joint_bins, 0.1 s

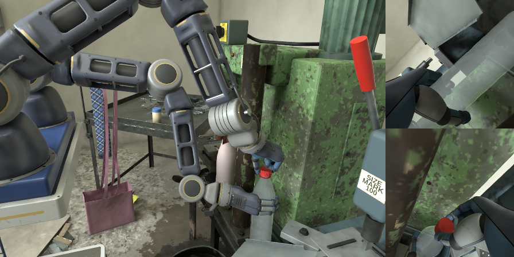R joints -8 51 -20 110 -39 -30 65, 774 -156 723, 13 29 -95, 97 -26 5, 13, tips 12 22 104, 12 59 105, 5 37 53, -8 36 47. L joints -5 92 35 87 -11 -72 -118, 793 -156 620, 95 25 -17, -26 97 0, 45, tips 13 -8 105, 18 -68 106, 4 -64 106, -9 -64 103. Torso joints 428. Camera 411 -675 1066, 28 89 -35, 96 -29 1

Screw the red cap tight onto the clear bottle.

130 128 129 127 124 127 128 0 128 125 130 127 130 129 128 128 128 128 128 128 128 128 128 128 128 128 128 97 128 128 128 128 128 128 128 128 128 128 128 128 128
